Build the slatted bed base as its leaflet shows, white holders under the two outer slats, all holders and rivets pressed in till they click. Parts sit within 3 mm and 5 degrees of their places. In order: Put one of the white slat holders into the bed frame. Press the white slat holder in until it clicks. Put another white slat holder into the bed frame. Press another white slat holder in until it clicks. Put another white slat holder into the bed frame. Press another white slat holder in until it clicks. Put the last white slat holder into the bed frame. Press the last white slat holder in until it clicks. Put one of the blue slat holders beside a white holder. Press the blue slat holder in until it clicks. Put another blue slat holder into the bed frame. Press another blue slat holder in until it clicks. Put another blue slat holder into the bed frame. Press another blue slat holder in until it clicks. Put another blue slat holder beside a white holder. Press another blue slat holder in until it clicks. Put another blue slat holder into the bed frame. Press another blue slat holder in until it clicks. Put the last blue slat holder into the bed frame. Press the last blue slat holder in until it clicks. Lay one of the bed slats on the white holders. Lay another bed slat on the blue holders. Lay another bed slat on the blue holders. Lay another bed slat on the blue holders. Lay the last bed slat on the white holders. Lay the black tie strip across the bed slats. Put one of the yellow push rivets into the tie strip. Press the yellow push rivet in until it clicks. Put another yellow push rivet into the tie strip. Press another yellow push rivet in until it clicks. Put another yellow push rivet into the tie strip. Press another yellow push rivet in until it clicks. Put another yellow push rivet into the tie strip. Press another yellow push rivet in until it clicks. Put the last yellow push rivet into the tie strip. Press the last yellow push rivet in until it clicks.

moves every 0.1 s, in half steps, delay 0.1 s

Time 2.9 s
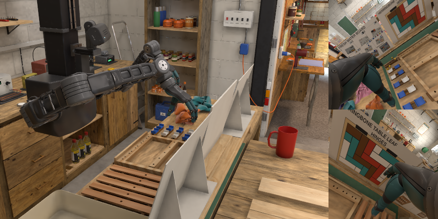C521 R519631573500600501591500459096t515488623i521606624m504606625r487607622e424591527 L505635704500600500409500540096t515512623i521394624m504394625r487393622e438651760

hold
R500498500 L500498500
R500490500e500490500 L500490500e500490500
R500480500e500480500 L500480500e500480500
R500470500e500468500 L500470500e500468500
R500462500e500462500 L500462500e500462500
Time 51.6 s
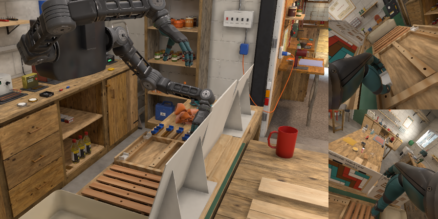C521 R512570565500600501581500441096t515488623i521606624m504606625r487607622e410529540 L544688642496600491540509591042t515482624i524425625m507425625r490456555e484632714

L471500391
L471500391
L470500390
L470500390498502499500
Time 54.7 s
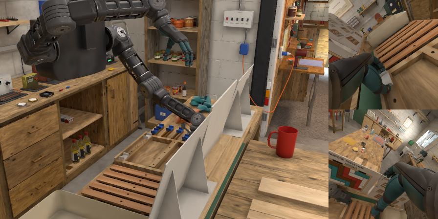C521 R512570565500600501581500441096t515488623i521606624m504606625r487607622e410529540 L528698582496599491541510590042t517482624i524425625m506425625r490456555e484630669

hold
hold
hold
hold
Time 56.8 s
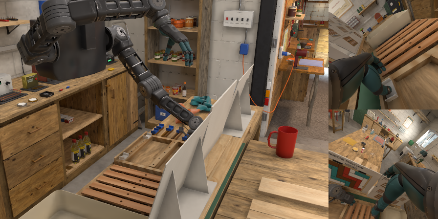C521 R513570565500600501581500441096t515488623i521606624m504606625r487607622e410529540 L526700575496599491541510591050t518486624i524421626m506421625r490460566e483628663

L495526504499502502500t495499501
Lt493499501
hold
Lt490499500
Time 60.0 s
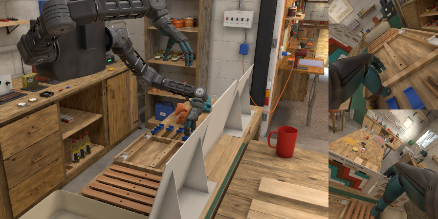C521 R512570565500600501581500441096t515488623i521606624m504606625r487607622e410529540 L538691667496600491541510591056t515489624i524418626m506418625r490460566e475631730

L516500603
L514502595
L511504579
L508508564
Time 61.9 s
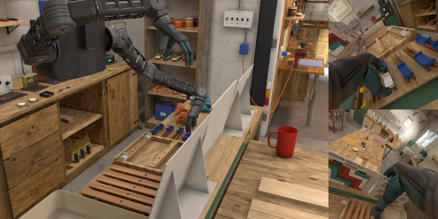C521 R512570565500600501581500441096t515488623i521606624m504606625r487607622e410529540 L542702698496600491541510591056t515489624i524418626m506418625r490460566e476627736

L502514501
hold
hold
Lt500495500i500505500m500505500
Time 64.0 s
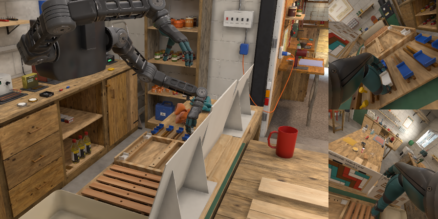C521 R512570565500600501581500441096t515488623i521606624m504606625r487607622e410529540 L543701698496600491540510591042t515482624i524426625m507425625r490459558e475627736

L504446489
L506460476e506490510
L509474459
L513484443
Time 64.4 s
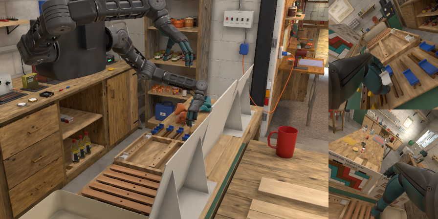C521 R512570565500600501581500441096t515488623i521606624m504606625r487607622e410530540 L543690696496600492540509591042t515482624i524426625m507425625r490458556e474624740

L517494423
L521500409
L523500401498502499500
L522500398
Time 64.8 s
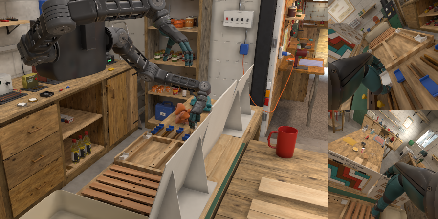C521 R512570565500600501581500441096t515488623i521606624m504606625r487607622e410530540 L546688681496600492540509591042t515482624i524426625m507425625r490458556e479626733

L523500396
L524500399
L522500407
L519500419
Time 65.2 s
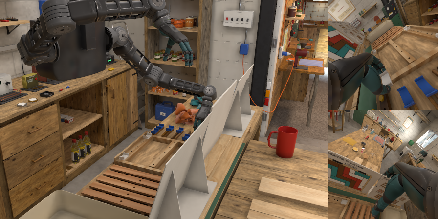C521 R512570565500600501581500441096t515488623i521606624m504606625r487607622e410530540 L551688660496600491540510591042t515482624i524426625m507425625r490458556e486629719

L515506435
L512514449t502479496m499510497r500499500
L507528467
L503536479
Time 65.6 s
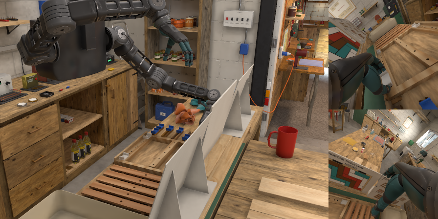C521 R512570565500600501581500441096t515488623i521606624m504606625r487607622e410530540 L555690645496600491540510591042t515482624i524426625m507425625r490458556e491628707

L501534489
L502524496
L502512501
hold
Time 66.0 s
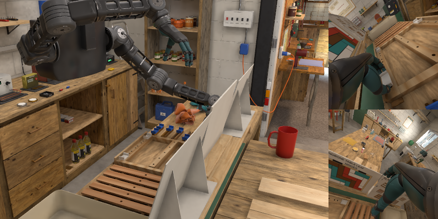C521 R512570565500600501581500441096t515488623i521606624m504606625r487607622e410530540 L555696642496600491540510591042t515482624i524426625m506426625r490457556e492628702

hold
L500500500
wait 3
L498502499500504500500
L499502497500506500500
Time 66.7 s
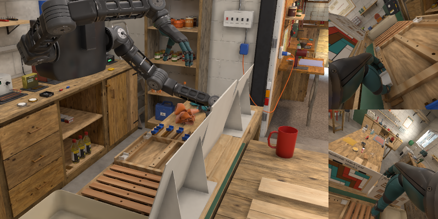C521 R512570565500600501581500441096t515488623i521606624m504606625r487607622e410530540 L555697643496600491540510591042t515482624i524426625m506426625r490457556e492628702

L499504497
L501506498
L500508500
L500508500
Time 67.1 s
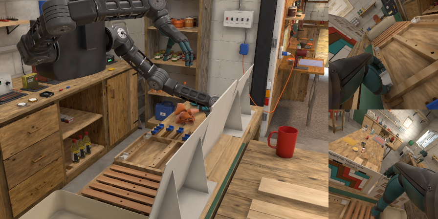C521 R512570565500600501581500441096t515488623i521606624m504606625r487607622e410530540 L555698642496600491543510590042t515482624i524426625m506426625r490457556e493628700

L500508500
L500508500
L501506498
hold
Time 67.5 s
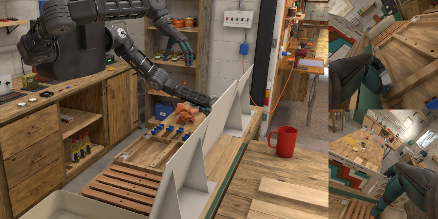C521 R512570565500600501581500441096t515488623i521606624m504606625r487607622e410530540 L555699642496600491543510590042t515482624i524426625m506426625r490457556e493628700

hold
L500500500500502500500
hold
hold
L500502500t501484497i499508499m500507498
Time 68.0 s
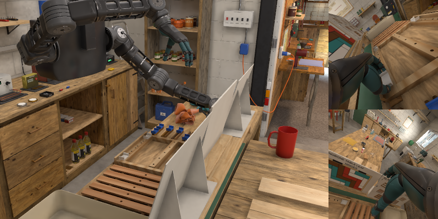C521 R512570565500600501581500441096t515488623i521606624m504606625r487607622e410530540 L555700642496600491543510590042t516482624i524426625m506426625r490457556e493627699

L500506500t500495500i500503500m500502500
Lt500501500i500499500m500499500
Lt500503500i500497500m500497500
L500492500i500497500m500497500
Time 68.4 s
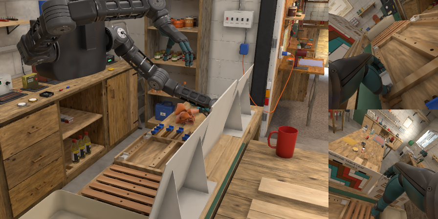C521 R512570565500600501581500441096t515488623i521606624m504606625r487607622e410530540 L555701642496600491543510590044t515484624i524425625m506425625r490457556e493627698

L498480499
L497472496r500501502
L495472488i500499500m500499500r500502505
L488484473r500502506
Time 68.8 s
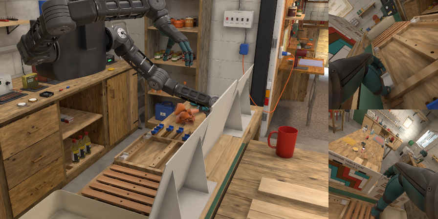C521 R512570565500600501581500441096t515488623i521606624m504606625r487607622e410530540 L555697642496600491543510590049t516486624i524422625m506422625r490457556e493628700

L482498463m500499500r500502506
L484514471r500501505
L495522488
L500526500r500500502
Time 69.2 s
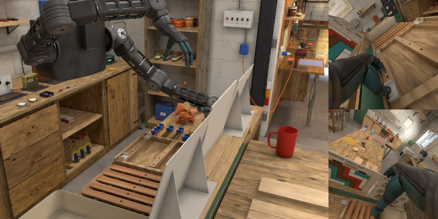C521 R512570565500600501581500441096t515488623i521606624m504606625r487607622e410530540 L552696636496600491543510590050t516486624i524422625m506421625r490460564e491629699

L500526500
L498524499
L500522500t499499500
L495524502
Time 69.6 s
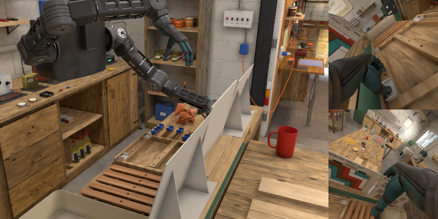C521 R513570565500600501581500441096t515488623i521606624m504606625r487607622e410530540 L553700636496600491543510590050t518486624i524422625m506421625r490460565e492629697

L493526501t495500501
Lt493501501
Lt492501501
Lt491502501
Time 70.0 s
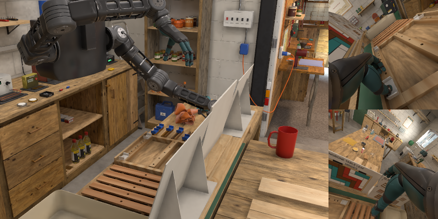C521 R513570565500600501581500441096t515488623i521606624m504606625r487607622e410530540 L553700636497600493543508590048t520484624i524422625m506421625r490460566e492628696

Lt490502501
L490522501t489502500
L490514501t487502500
L490504501t487502500
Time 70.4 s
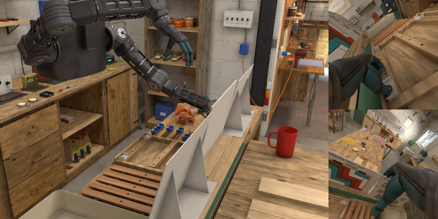C521 R513570565500600501581500441096t515488623i521606624m504606625r487607622e410530540 L553700636497600493543507590048t519484624i524422625m506421625r490460566e492629696

L493488501t488502500
L500474500t490502499
L502464501t501500500
L500464509t507502500i500496500m500497500
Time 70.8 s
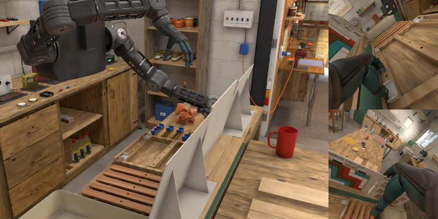C521 R512570565500600501581500441096t515488623i521606624m504606625r487607622e410530540 L552697636496600492543509590051t507487624i524422625m506421625r490460566e491629698

L498472520t508502500
L500478532500498500500m500497500
L497488551
L496496569
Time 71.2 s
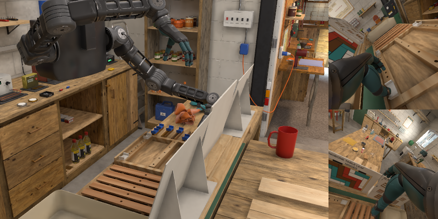C521 R512570565500600501581500441096t515488623i521606624m504606625r487607622e410530540 L552691641496600492543509590056t515488624i524418625m506418625r490460566e490630704

L496500587
L496500594500498500500
L494502593
L495502584
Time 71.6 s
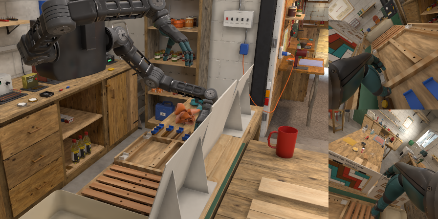C521 R512570565500600501581500441096t515488623i521606624m504606625r487607622e410530540 L551691659497600491542509590056t515489624i524418625m506418625r490460566e487630715

L498506570
L497510555501498503500
L498522537
L498530524
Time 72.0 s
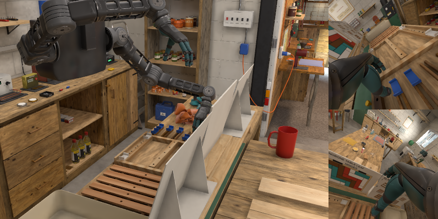C521 R512570565500600501581500441096t515488623i521606624m504606625r487607622e410530540 L550693672496600491541510591056t515489624i524418625m506418625r490460566e484628724

L500530512
L500524504
hold
L498504499
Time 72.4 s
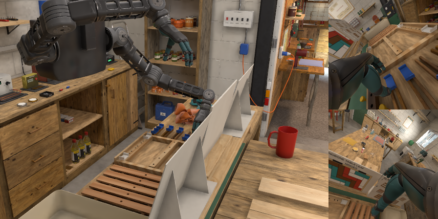C521 R512570565500600501581500441096t515488623i521606624m504606625r487607622e410530540 L550698674495600491541510591056t515489624i524418625m506418625r490460566e484629723

hold
hold
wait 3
L500514500
L500528500
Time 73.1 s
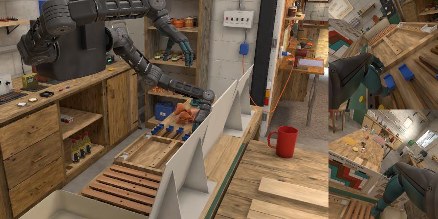C521 R512570565500600501581500441096t515488623i521606624m504606625r487607622e410530540 L550698674496600492541509591056t515489624i524418625m506418625r490460566e484629723

L498532499
L500524500
L500514500501500498500
hold
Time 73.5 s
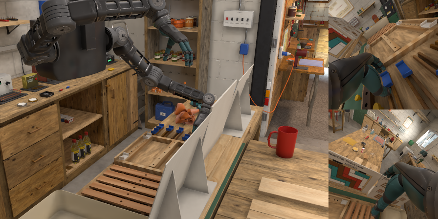C521 R512570565500600501581500441096t515488623i521606624m504606625r487607622e410530540 L550704674495600492541510591056t515489624i524418625m506418625r490460566e485629720

hold
Lt500494500i500505500m500505500
hold
Li500505500m500505500
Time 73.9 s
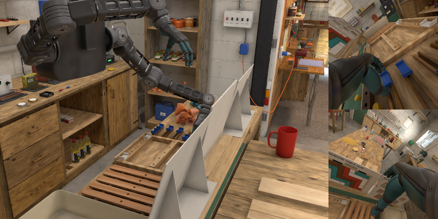C521 R512570565500600501581500441096t515488623i521606624m504606625r487607622e410530540 L550704674496600492541509591051t515486624i524420625m506420625r490460566e485630720

Lt500496500i500505500m500505500
Lt500496500i500505500m500505500
Lt501500500i500501500m500501500
Lt501492499i499503499m500502499r500500499
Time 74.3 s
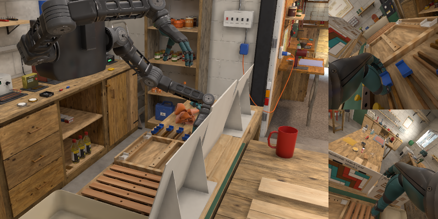C521 R512570565500600501581500441096t515488623i521606624m504606625r487607622e410530540 L550704674496600492541509591045t515484624i524425626m506425626r490460566e485630720

Lt501484497i499506499m500506498r500500497
Lt501479496i499509499m500509498
Lr500500497
Lt501480496i499511498m500511497r500500497
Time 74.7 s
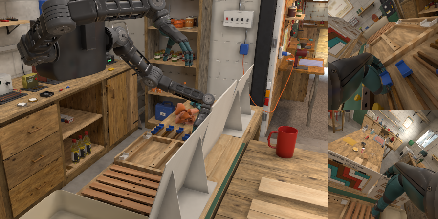C521 R512570565500600501581500441096t515488623i521606624m504606625r487607622e410530540 L550704674496600492541509591042t515482624i524424626m506424625r490460563e485630720

hold
Lr500499497
L500496500r500499497
L500482500
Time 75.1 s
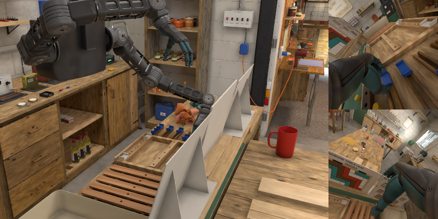C521 R512570565500600501581500441096t515488623i521606624m504606625r487607622e410530540 L550704674496600492541509591042t515482624i524425625m507425625r490459559e485630720

L500466500
L500448500r500499498
L502440496
L502446488e499488522
